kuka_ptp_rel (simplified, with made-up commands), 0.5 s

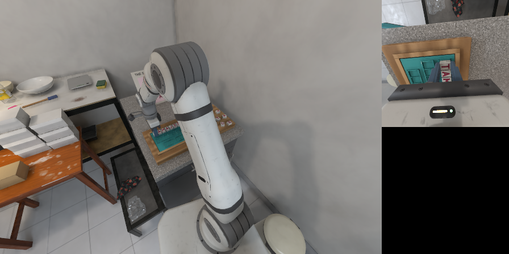R joints -19 27 106 1 47 -86, 547 166 66, 0 1 -100, 97 25 0, 25. Torso joints 474. Base. Head -17 46. Camera 1 126 637, 66 -20 -72, -29 -96 0

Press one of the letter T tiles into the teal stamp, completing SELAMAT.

PTP_REL {A1 -0.18, A2 1.01, A3 0.00, A4 -0.49, A5 -0.73, A6 0.52}
GRIP(0.0)
